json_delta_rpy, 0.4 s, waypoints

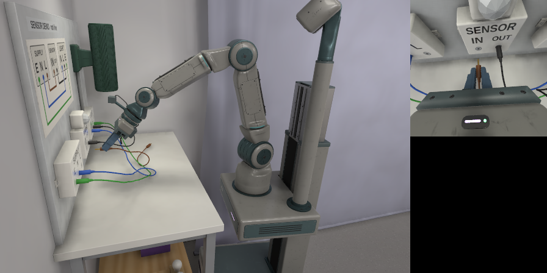R 620 34 142, 67 10 -74, 14 -99 -1, 11. Base. Camera 412 929 507, -15 -93 -35, -99 14 3

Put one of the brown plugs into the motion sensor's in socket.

{"arm": {"position": {"x": 17.8, "y": -1.0, "z": 7.3}, "rotation": {"roll": -0.4, "pitch": -0.3, "yaw": 0.0}, "grip": 0.00}}
